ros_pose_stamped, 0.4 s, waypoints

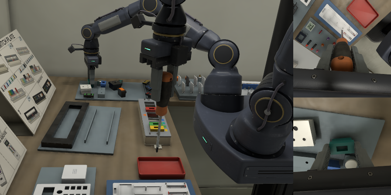R 567 -485 41, 0 0 -100, 22 -98 0, 46. L 364 251 281, 0 0 -100, -79 -61 1, 33. Base. Camera 481 869 529, -12 -91 -38, -99 10 7
right_pose: {position: {x: 0.5670, y: -0.4850, z: 0.0413}, orientation: {x: -0.994, y: -0.111, z: -0.001, w: 0.002}}
right_gripper: {position: 0.0455}
left_pose: {position: {x: 0.3637, y: 0.2512, z: 0.2810}, orientation: {x: 0.897, y: -0.442, z: -0.001, w: 0.003}}
left_gripper: {position: 0.0329}
base: {forward: 0.0000, left: 0.0000, turn_left: 0.000}

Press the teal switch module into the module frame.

right_pose: {position: {x: 0.5668, y: -0.4842, z: 0.0602}, orientation: {x: -0.994, y: -0.111, z: -0.001, w: 0.002}}
right_gripper: {position: 0.0356}
left_pose: {position: {x: 0.3638, y: 0.2511, z: 0.2812}, orientation: {x: 0.897, y: -0.442, z: -0.001, w: 0.003}}
left_gripper: {position: 0.0000}
